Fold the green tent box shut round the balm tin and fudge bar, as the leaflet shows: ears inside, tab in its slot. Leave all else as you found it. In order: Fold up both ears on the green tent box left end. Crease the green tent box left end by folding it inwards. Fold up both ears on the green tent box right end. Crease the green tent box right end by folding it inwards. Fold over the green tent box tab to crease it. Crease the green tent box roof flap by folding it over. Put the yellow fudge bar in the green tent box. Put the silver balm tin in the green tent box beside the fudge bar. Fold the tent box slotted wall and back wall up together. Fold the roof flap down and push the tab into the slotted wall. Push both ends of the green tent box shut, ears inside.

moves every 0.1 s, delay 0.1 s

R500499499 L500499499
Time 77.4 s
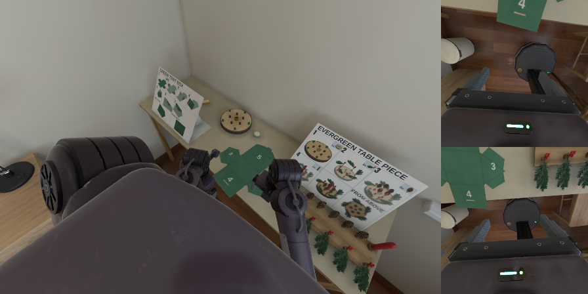C555 R542654301500600500573500431110e545622213 L482664315500600500573500431110e435610239

L501499499
R500500498 L505499502502501499500
R500500498 L512497507504503498500
L520494513506504497500
L528491518508506496500
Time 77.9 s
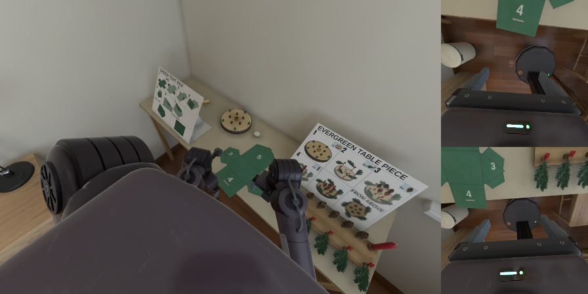C555 R542654301500600500573500431110e545622213 L486663318502600504571501429110e436611240

L536488522510507494500
L544484526513509492500
L551479528515511491500
L558472528517512490500
L564465527518513488500
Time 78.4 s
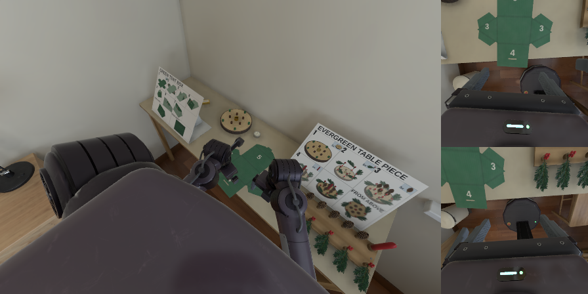C555 R542654301500600500573500431110e545622213 L509655332517595525559510420110e438617253

L569459523519514487500
L573452518520516486500e516508539
L574447512521518485500e516505541
L573443504521519484500e518503543
L571441494521520485500e518499546
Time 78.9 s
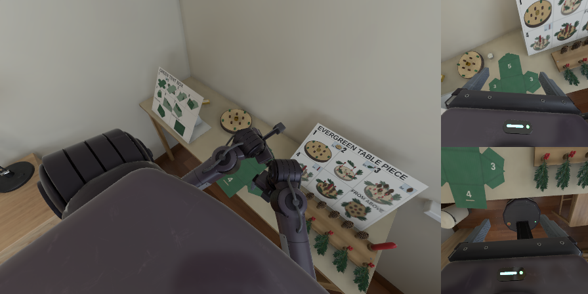C555 R542654301500600500573500431110e545622213 L548630343550573547538530413110e445622275

L566444484520521486500e517494548
L560451475518523488500e515488549
L551462468517524492500e513483550
L540474466515523495500e510478550
L530486468513522498500e507474548
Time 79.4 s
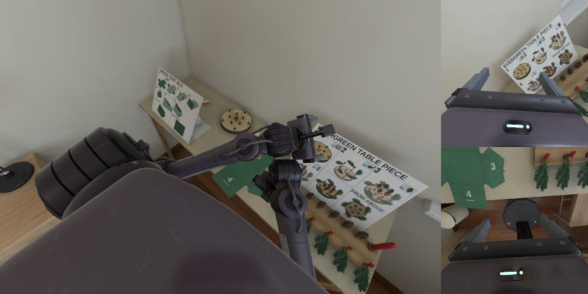C555 R542654301500600500573500431110e545622213 L580605333581544540510555417110e452617304

L520497472512521502500e505469545
L510508479510519505500e502466541
L501517488508516508500e499464538
L493523498506512510500e497462534
L486525508505509512500e494462528
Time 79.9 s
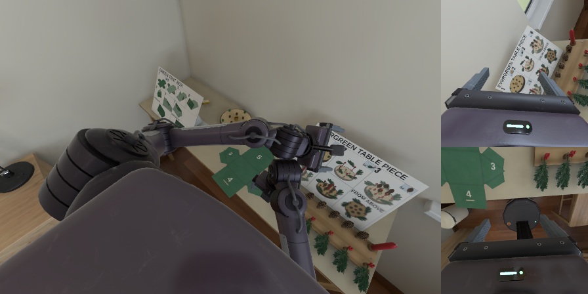C555 R542654300500600500573500431110e545622213 L587608323587545519479569431110e454600327

L481525515504507513500e493464523
L477523520502504513500e492466519
L474521524501501513500e491469515
L472518526500499512500e490472511
L472515525500498511500e490474509
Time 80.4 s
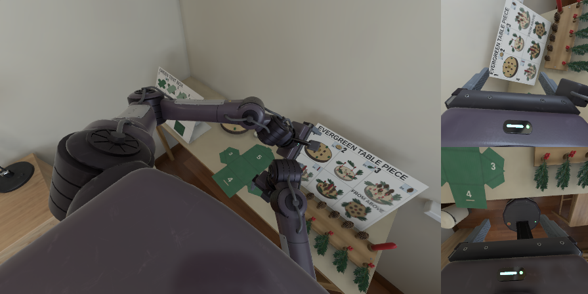C555 R542654300500600500573500431110e545622212 L575621334575564515457565437110e449581339

L474512523500497510500e491478507
L476509520499497508500e492485503
L479506516499497506500e493489501
L484504512499497505500e496490502
L489503508500498504500e499492502
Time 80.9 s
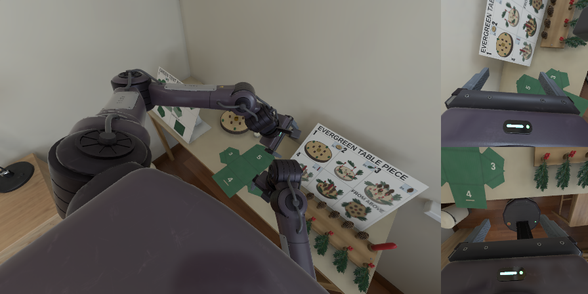C555 R542654300500600500573500431110e545622212 L562627346564575517452556433110e443570342

L494501504500499502500
hold
hold
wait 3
L500498496
hold
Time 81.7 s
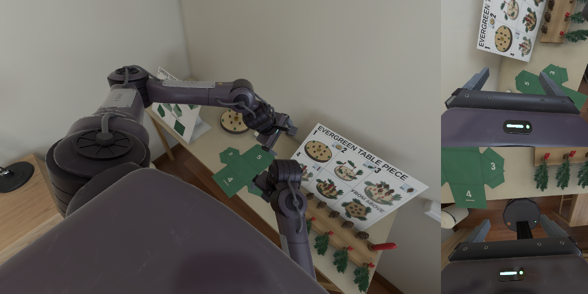C555 R542654300500600500573500431110e545622212 L560627348562577518451555432110e442567342

hold
hold
R500499506504500500500
R500498514508500500500
R500498518510500500500
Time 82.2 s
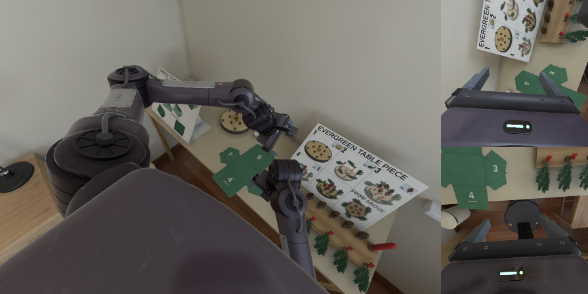C555 R542654303500600504573503431110e545622212 L560627347562577518451555432110e442567342

R501497519511500500500
R501496517511500500500
R500496514509500500500
R500498508506500500500
hold
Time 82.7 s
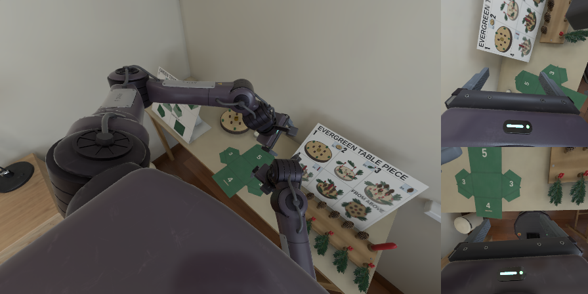C555 R542653312500598522573515433110e545622212 L560627347562577518451555432110e442567342

hold
R500499498
hold
hold
R500499497
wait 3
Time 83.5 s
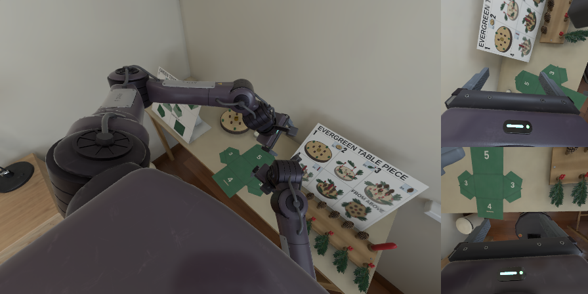C555 R542653312500597523573516433110e545623212 L560627347562577518451555432110e442567342

hold
R499501500501498499500
R498504501503496498500
R497507503504493498500
R496510505506490497500
R495513507509487495500
R494516507510484493500e503502489
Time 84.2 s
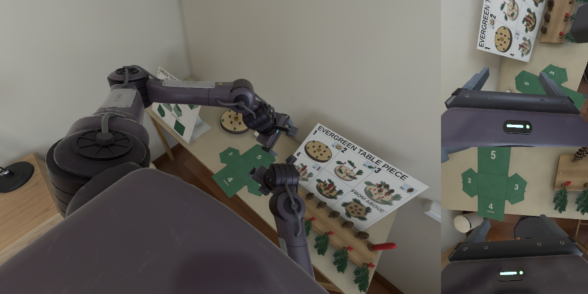C555 R541656314501596529580517442110e545623210 L560627347562577518451555432110e442567342

R492518507511482492500e501502488
R491519506513481490500e502502486
R489518506514479488500e503501484
R488518504515477486500e503501483
R487518501516476484500e503501481
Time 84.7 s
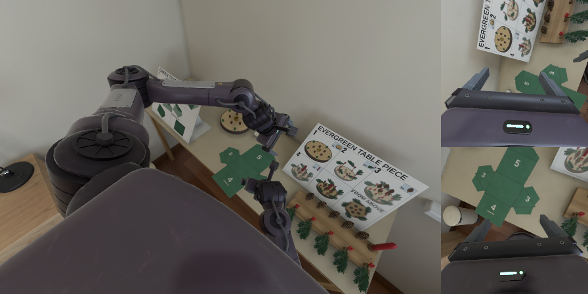C555 R536666319503587550597510477110e547624202 L560627347562577518451555432110e442567342

R486516497516476481500e503501479
R484514494517476479500e503500479
R483512490518476478500e504499478
R482509486518477476500e505498478
R481506481518479475500e505497479
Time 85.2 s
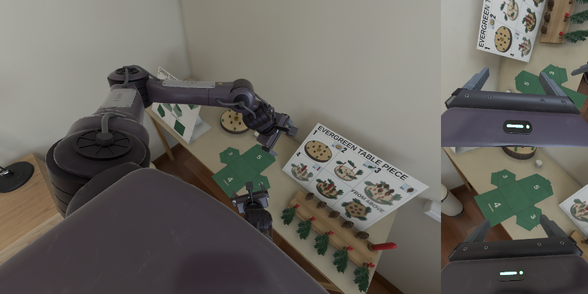C555 R528675318502566575594473521110e550624190 L560627347562577518451555432110e442567342

R481503478518480475500e504496479
R480501474518481475500e504496480
R480498471518483476500e505496481
R481495470518486477500e504495482
R481494469517488478500e504495484
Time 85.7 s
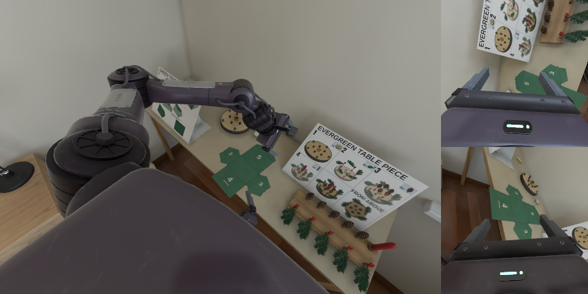C555 R517677305495537593558426533110e552622178 L560627348562577518451555432110e442567343

R482492469516489479500e504495486
R484492469514491481500e504495487
R486492471513493484500e503496489
R488493475512494487500e502497491
R491494479509496490500
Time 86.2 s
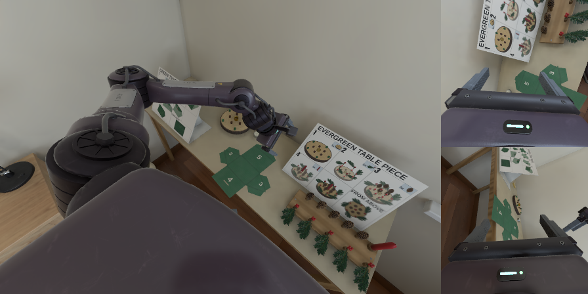C555 R508673289486513598519403516110e554619170 L560627348562577518451555432110e442567343

R493495484507497493500
R496496489504498495500
R499498495502499498500
R499499498501500500500
hold
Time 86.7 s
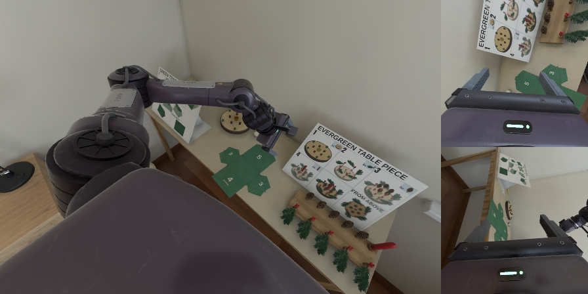C555 R505671281482504598506400506110e555618167 L560627348562577518451555432110e442567343

hold
hold
B501503498
B505513491
B511526481
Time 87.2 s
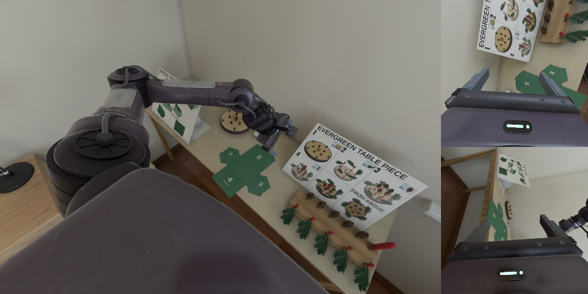C555 R505671282482504598507400505110e555618168 L560627348562577518451555432110e442568343

B517537472
B520544466
B522548464
B521547465
B518541469
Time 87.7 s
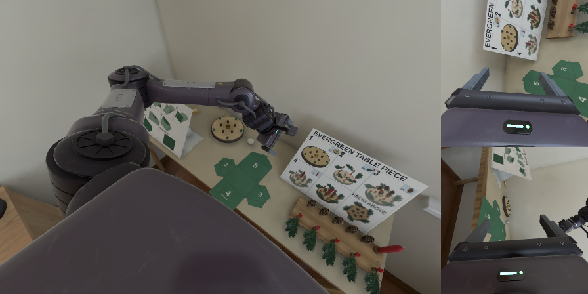C555 R505671282482504598507400505110e558618165 L560628348562577518451555432110e442567339

B514531476
B509519485
hold
hold
hold
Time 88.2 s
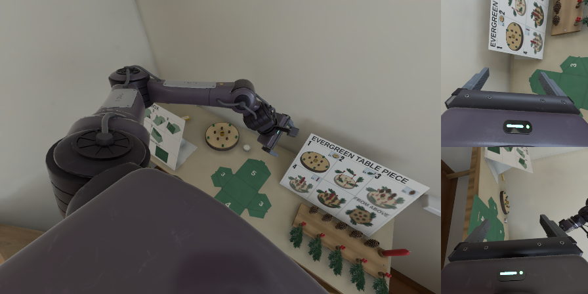C555 R505671280482504598507400505110e556618165 L560627346562577518451555432110e443567341

hold
hold
hold
L500500501
hold
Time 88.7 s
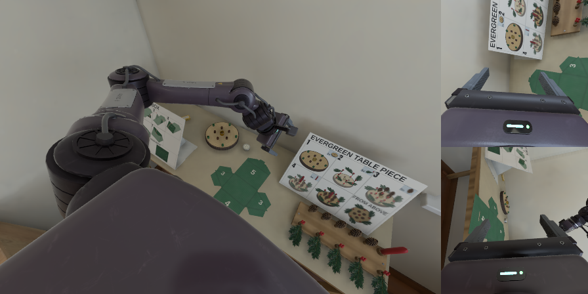C555 R505671281482504598507400505110e555618167 L560627348562577518451555432110e442567342

hold
hold
R500500499 L500500498
R500504500e500505501 L499504500e501505500
R500511500e500512500 L499511500e501512500
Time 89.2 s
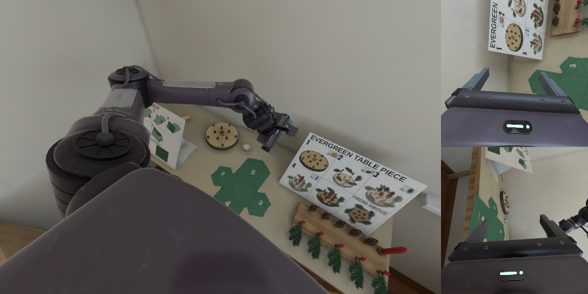C555 R505671282482504598507400505110e555618168 L560627348562577518451555432110e442567343

R500518499e500518500 L500518499e501518500
R500523498e499521502 L500523498e501522500
R500524498e499521502 L500524498e501522500
R500523499e499521502 L500522498e501521500
R500520499e500520501 L500519499e501521500
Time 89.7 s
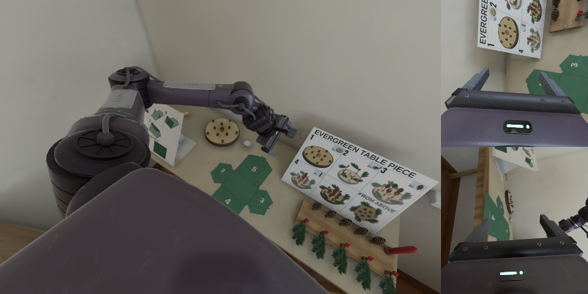C555 R505673282482504598507400505110e554617168 L560629348562577518451555432110e442567343

R500518499e501520500 L500518499e501520500
R500519499e501520500 L500518499e501520500
R500519498e501520500 L500518498e501520500
R500518498e501520500 L500518498e501520500
R500518499e501520500 L500517499e501520500
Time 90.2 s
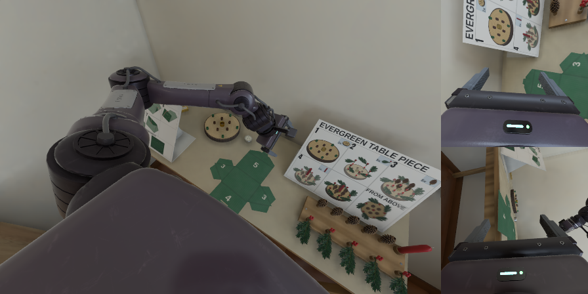C555 R505673281482504598507400505110e554618168 L560629348562577518451555432110e442567343

R500515499e502519498 L500514499e501519501
R500508499e502513498 L500508498e501513501
hold
hold
hold
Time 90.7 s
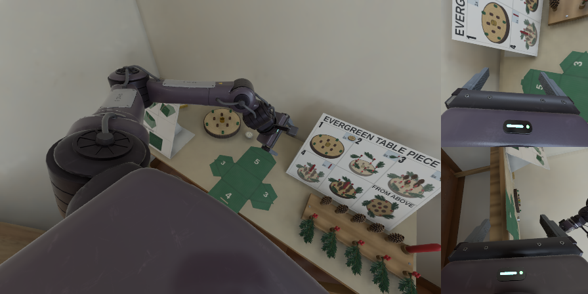C555 R505671282482504598507400505110e555618167 L560627348562577518451555432110e442568343

hold
L500500499
R503504497501499499460 L495506496499500503460
R507511494503497497460 L486516492498500508460
R510515491503495496460 L478525488497499512460
R509515491503495496500 L473530485496499514500
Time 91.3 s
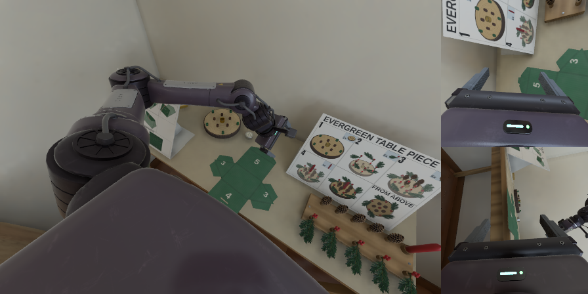C555 R506674281480502598504400503110e556618168 L557631346557580516448551431110e443568343

R507512493503496497460 L470533484495499516500
R503505496502498499460 L469533484495499516460
R500501498500500500460 L470533484495499516460
L470533483495499517460
L469532484495499517460
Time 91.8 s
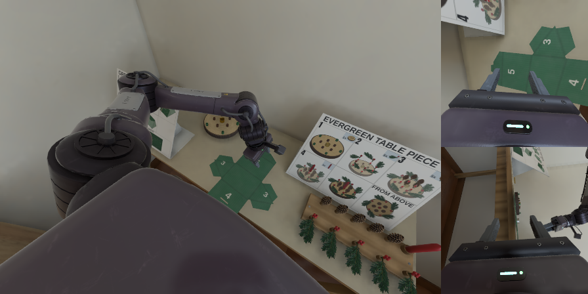C555 R509679278475500597500400500059e558619170 L541649338532594509438528426056e447571343

L469532484495499516460e515507500
L472529485496499515473
L477523488497499512500
L483516491498500509500e510504500
L492507495499500504500e507499501
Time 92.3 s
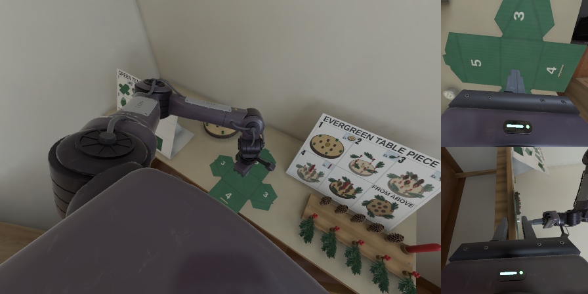C555 R509678278475500597500400500030e558619170 L525665331504600501435503424000e454576343

hold
hold
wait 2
R500499500
R500500500 L500499500
R500500500
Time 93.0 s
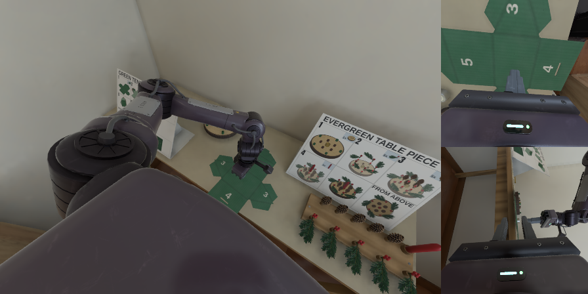C555 R509678278475500597500400500030e558619170 L523667330500600500435500424000e455576343

hold
hold
hold
L500511499
L500521500
L500522500
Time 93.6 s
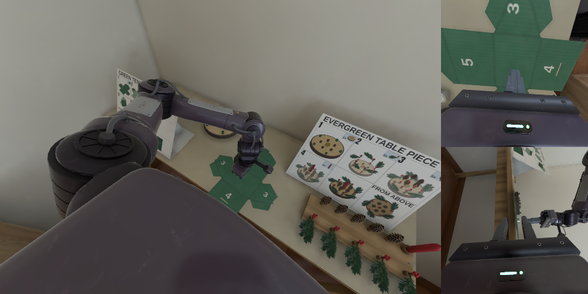C555 R509679278475500597500400500030e558619170 L523669330500600500435500424000e455576343

L500518500
L499513499
L500509499
hold
L500503498
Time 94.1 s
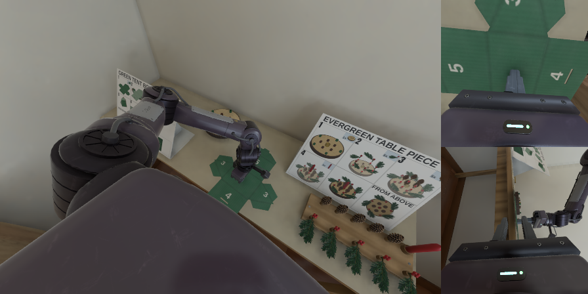C555 R509679278475500597500400500030e558619170 L523678331500600500435500424000e456580341

L498503496
L495503492
L491503484
L487503480
L489503485
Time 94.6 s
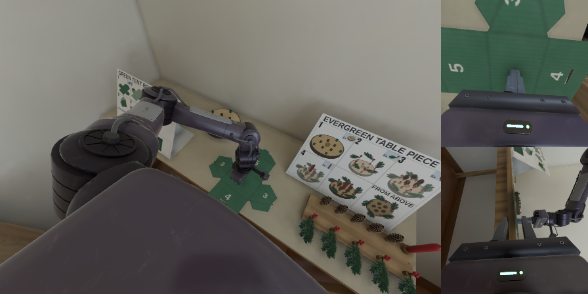C555 R509679278475500597500400500030e558619170 L522678328501600501435501424000e455580341

hold
hold
hold
R497500512 L498489498499500501540
R493499524 L497474498499500501540
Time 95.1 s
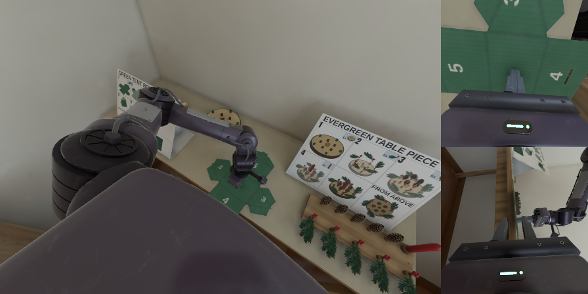C555 R509679278475500597500400500030e558619170 L520678325501600501435501424000e453580341

R492499528 L495464502500499500540
R492500525 L489462506500499500540e488476507
R493499522 L479466512500498500540e479470506
R495499518 L469470518500497500540
R497499510 L464473520500496500540
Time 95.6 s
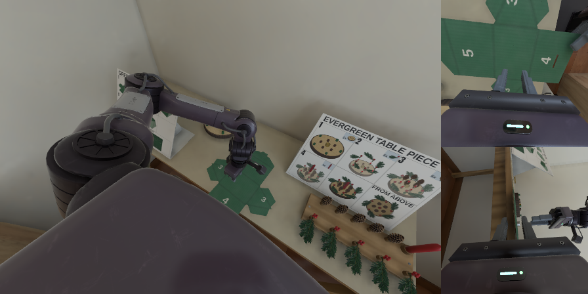C555 R505679292475500597500400500030e554622179 L514661328500600500437500423037e446570343

L463475521500496500540
L463475522500496501540
L465475521500496501529
L470478518500497500500
L475482514500498500500
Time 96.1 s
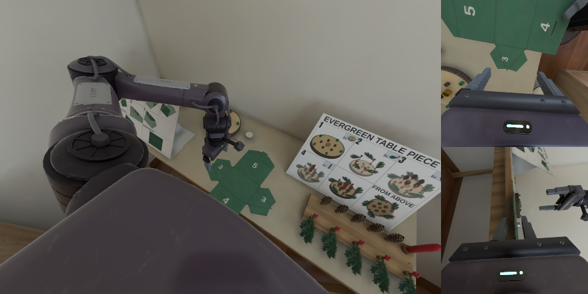C555 R505678295475500597500400500030e553623181 L495647340500600500443500418109e425558337

L485490507
hold
hold
L501500499501499500500
hold
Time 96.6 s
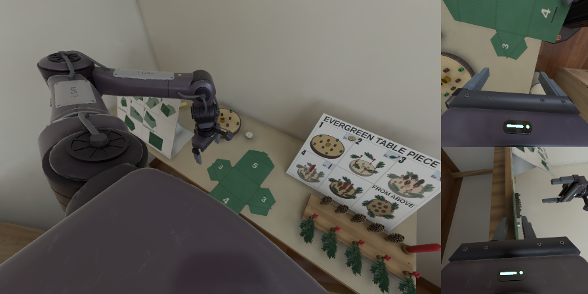C555 R505678295475500597500400500030e553623181 L488642344500600499444500417109e418554333

hold
R499500501500499500470
R500500504
hold
hold
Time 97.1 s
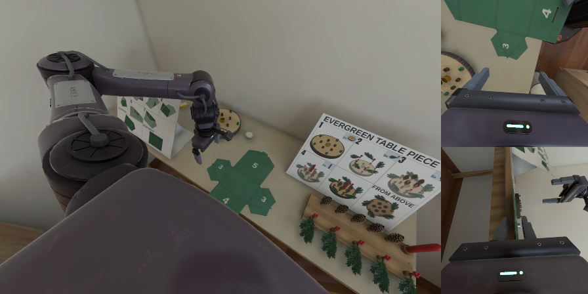C555 R505678296474500597500400500030e554623182 L488642344500600500445500416109e418554333

hold
hold
hold
R500499499
R500489499
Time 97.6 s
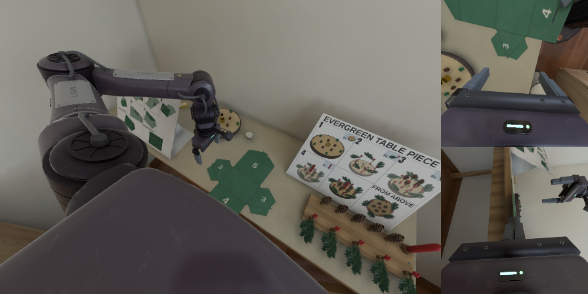C555 R505678296474500597500400500001e554623183 L488642344500600500445500416109e418554333

R500477499
R500470498
R500467498 L500500498500500501500
R501467496501498500500 L500511498498500502500
R503469494501495500500 L500522499497500502500
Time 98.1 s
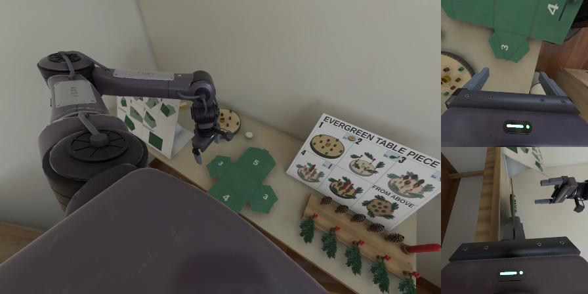C555 R505666296474501597500400501001e559621177 L488643344500600500445500416109e419554333

R505473491501493500500 L500525499497500501500
R505478490501492500500 L500523498498500501500
R502488492500494500500 L500520498
L499516498
R500499499 L499509499
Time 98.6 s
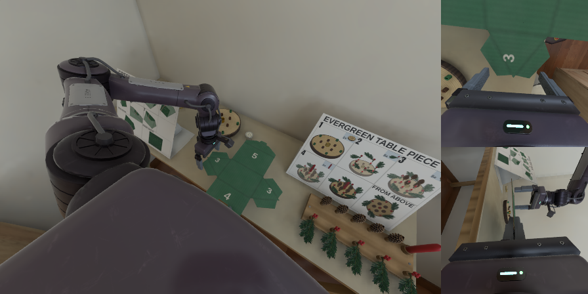C555 R507654292463501593500400501001e571616173 L487655344497600495445495417109e423559336

hold
hold
hold
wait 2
L499500498500500500486
L499500498501500499500
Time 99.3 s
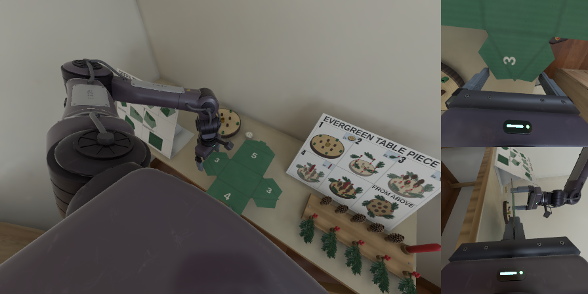C555 R507653292463500593500400500001e571616173 L487658344497600496445495417109e423559336

hold
hold
L500497499
L500495499
L500493499
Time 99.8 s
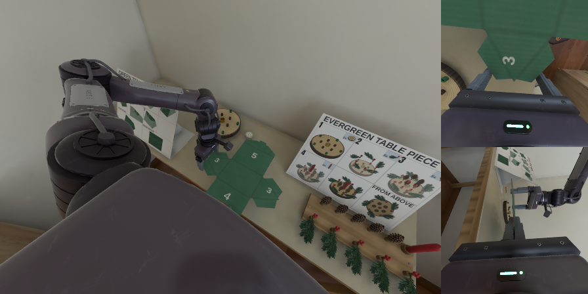C555 R507653292463500593500400500001e571616173 L487658344498600496445496417098e422559335

L500493499
L500495498
hold
hold
hold
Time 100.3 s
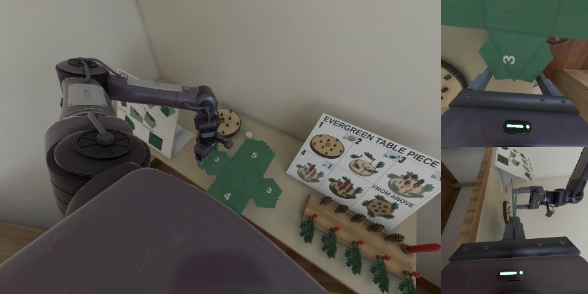C555 R507653292463500593500400500001e571616173 L487655344498600497445496416097e422558335

L501497499500500500490
L501494498500500500490
L502492498500500500490
L502493497
L502494497500500500490
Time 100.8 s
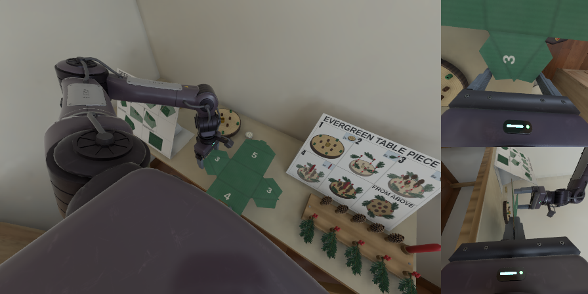C555 R507653292463500593500400500001e571616173 L488654344498600496445496416096e422558335

L502496497500500500490
L502497498500500500490
L501498498500500500490
L501498498500500500490
L500499499500500500490
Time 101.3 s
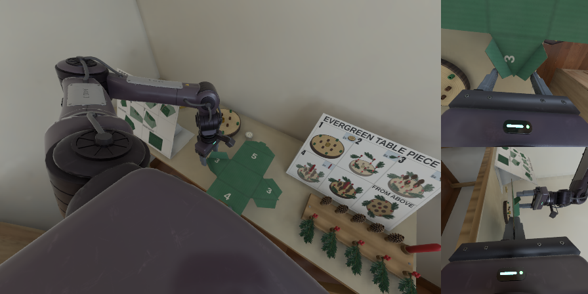C555 R507654292463500593500400501001e571616173 L488652343498600496445496417070e422558335

L500499499500500500490
L500499499500500500490
L500499499500500500490
L500500499501500500461
hold
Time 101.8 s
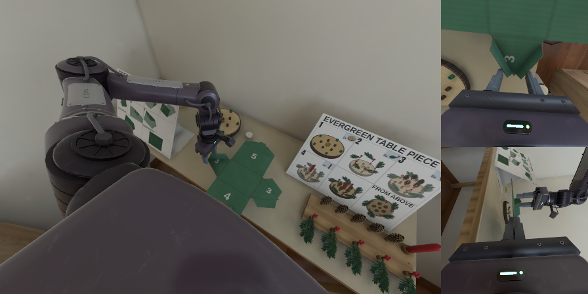C555 R507653293463500593500400500001e571616173 L489652343498600496445495417049e422558335

hold
hold
R499499498
hold
hold
